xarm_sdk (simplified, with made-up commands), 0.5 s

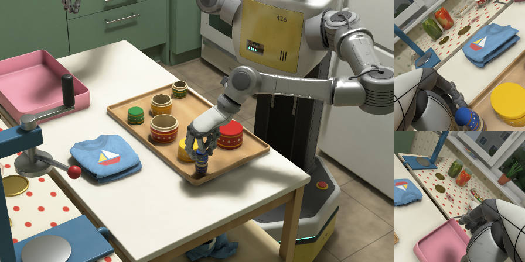R 494 -443 315, 0 0 -100, 100 0 0, 104, tips 9 -10 133, 25 112 135, 7 113 135, -11 113 131. L 661 87 76, -1 1 -100, -87 50 1, 23, tips 15 -30 134, 26 -71 136, 7 -68 135, -11 -47 60. Camera 1885 823 1127, -70 -43 -57, -54 84 3
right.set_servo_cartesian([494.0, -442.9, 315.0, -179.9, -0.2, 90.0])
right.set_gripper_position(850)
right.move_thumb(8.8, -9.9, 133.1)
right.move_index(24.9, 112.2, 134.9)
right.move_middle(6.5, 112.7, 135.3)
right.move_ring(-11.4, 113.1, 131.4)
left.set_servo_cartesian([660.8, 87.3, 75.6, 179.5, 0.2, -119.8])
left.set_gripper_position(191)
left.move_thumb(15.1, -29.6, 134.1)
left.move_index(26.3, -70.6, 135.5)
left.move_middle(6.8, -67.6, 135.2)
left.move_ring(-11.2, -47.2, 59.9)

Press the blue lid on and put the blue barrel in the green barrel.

right.set_servo_cartesian([493.8, -443.0, 315.0, -179.9, -0.1, 90.0])
left.set_servo_cartesian([660.1, 86.9, 53.3, 179.6, 0.2, -119.9])
left.set_gripper_position(70)
left.move_thumb(15.1, -47.6, 129.1)
left.move_index(23.9, -57.9, 131.9)
left.move_middle(6.8, -62.6, 133.2)
left.move_ring(-11.2, -46.6, 59.8)
